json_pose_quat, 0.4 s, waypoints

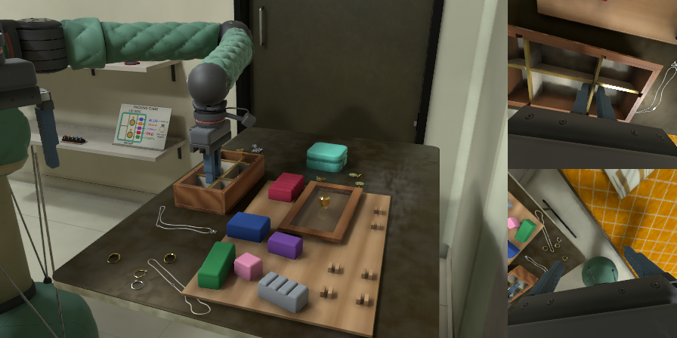R 772 -67 246, 0 0 -100, 0 -100 0, 110. L 597 386 46, 0 0 -100, 41 -91 0, 16. Camera 1320 -184 441, -66 64 -38, 70 72 -1
{"right": {"position": [0.772, -0.067, 0.246], "rotation": [0.000, 1.000, 0.000, 0.001], "gripper": 0.110}, "left": {"position": [0.597, 0.386, 0.046], "rotation": [0.000, 0.977, 0.211, -0.001], "gripper": 0.016}}

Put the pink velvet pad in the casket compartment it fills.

{"right": {"position": [0.772, -0.068, 0.247], "rotation": [0.000, 1.000, 0.001, 0.002]}, "left": {"position": [0.625, 0.370, 0.086], "rotation": [0.000, 0.981, 0.193, 0.001], "gripper": 0.051}}
